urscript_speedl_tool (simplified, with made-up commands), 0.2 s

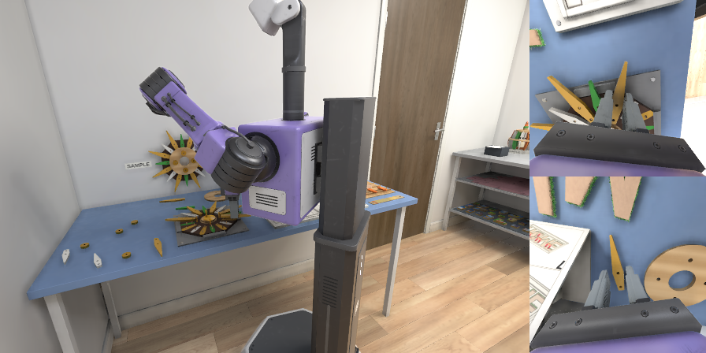R -128 415 1204, 8 99 6, -75 10 -66, 30. L -125 415 877, 0 100 0, 1 0 -100, 21. Base. Camera 455, -1 29 96, 100 2 0

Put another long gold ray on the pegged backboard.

right: speedl(in_tool([0.004, -0.002, 0.061, 0.00, 0.00, 0.04]), a=5)
right: rq_move(174)
left: speedl(in_tool([0.002, -0.001, 0.020, 0.00, 0.00, 0.00]), a=5)
left: rq_move(254)
set_base([0.000, 0.000, 0.00])
